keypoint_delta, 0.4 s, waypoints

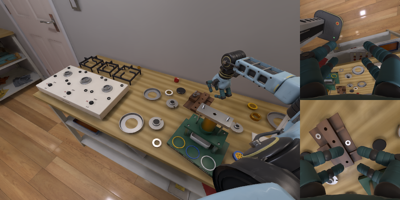R 358 498 526, 5 99 10, 37 8 -93, 19, tips 18 -17 109, 19 19 110, -19 20 110, -19 -19 110. L -331 243 24, 0 100 0, -74 0 67, 49, tips 19 33 131, 19 -33 131, -19 -33 131, -19 33 131. Base. Head -29 46. Camera 613, 0 72 70, 100 0 0

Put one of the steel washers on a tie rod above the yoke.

R505519500477501483496499513t500502500i500496500m500496500r500504500 L500500500497500504503500498t500500500i500500500m500500500r500500500 B500500500 E501500
